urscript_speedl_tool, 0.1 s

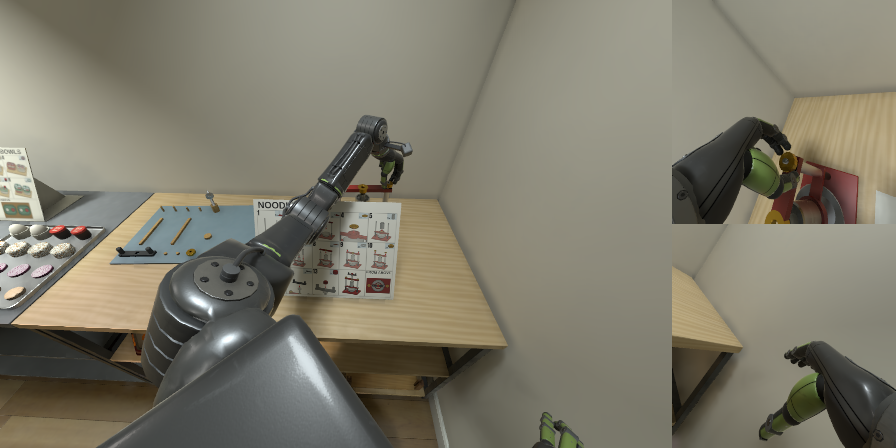R 354 575 27, 46 81 36, 64 -58 50, 96, tips 15 -12 123, 21 106 124, 4 106 125, -13 107 122, -28 104 102. L 178 410 652, -1 100 0, -73 -1 -68, 33, tips 17 -23 124, 24 -70 125, 6 -71 125, -10 -42 57, -22 -41 51. Base. Head 51 43. Camera 646, 0 68 74, 100 0 0

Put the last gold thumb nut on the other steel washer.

speedl(in_tool([0.000, 0.000, 0.000, 0.00, 0.00, 0.00]), a=5) # right
rq_move(0) # right
set_thumb([0.000, 0.000, 0.000]) # right
set_index([0.000, 0.000, 0.000]) # right
set_middle([0.000, 0.000, 0.000]) # right
set_ring([0.000, 0.000, 0.000]) # right
set_little([0.000, 0.000, 0.000]) # right
speedl(in_tool([0.000, 0.000, 0.000, 0.00, 0.00, 0.00]), a=5) # left
rq_move(163) # left
set_thumb([0.000, 0.000, 0.000]) # left
set_index([0.000, 0.000, 0.000]) # left
set_middle([0.000, 0.000, 0.000]) # left
set_ring([0.000, -0.006, -0.020]) # left
set_little([0.000, 0.000, 0.000]) # left
set_base([0.000, 0.000, 0.00])
set_head([0.00, 0.00])
